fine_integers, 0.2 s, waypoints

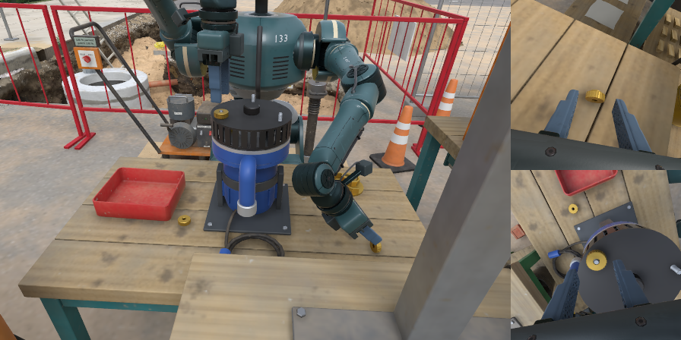R 470 -68 1041, 0 -1 -100, -99 17 0, 44. L 576 259 784, -17 68 -71, 97 25 0, 44. Base. Camera 1110 24 1260, -85 -2 -53, -4 100 3
46975,-6846,104088,20263,-23935,118,4394,57551,25886,78355,-15092,-19393,-6151,4397,0,0,0

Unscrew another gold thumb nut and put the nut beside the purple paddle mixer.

46993,-6816,104087,20259,-23932,116,4394,57503,26686,75457,-15102,-19387,-6127,4397,-13,1,1
